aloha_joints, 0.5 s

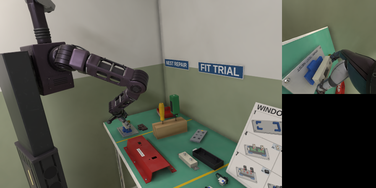R joints 58 45 -122 115 -20 -49 53, 384 -100 55, 47 -21 -85, 41 91 0, 75, tips 12 -4 104, 20 84 105, 5 84 105, -9 36 47, -18 36 43. Torso joints 800. Base. Camera -308 -937 549, 68 67 -28, 67 -73 -11
[1.021, 0.782, -2.130, 2.004, -0.346, -0.851, 0.933, 0.93, 0.012, -0.004, 0.104, 0.020, 0.084, 0.105, 0.005, 0.084, 0.105, -0.009, 0.036, 0.047, -0.018, 0.036, 0.043, 0.800, 0.000, 0.000, 0.000]

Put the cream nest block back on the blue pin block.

[0.984, 0.768, -2.118, 1.955, -0.379, -0.831, 0.954, 0.75, 0.013, 0.023, 0.105, 0.020, 0.071, 0.107, 0.005, 0.071, 0.105, -0.009, 0.036, 0.047, -0.018, 0.036, 0.043, 0.800, 0.000, 0.000, 0.000]
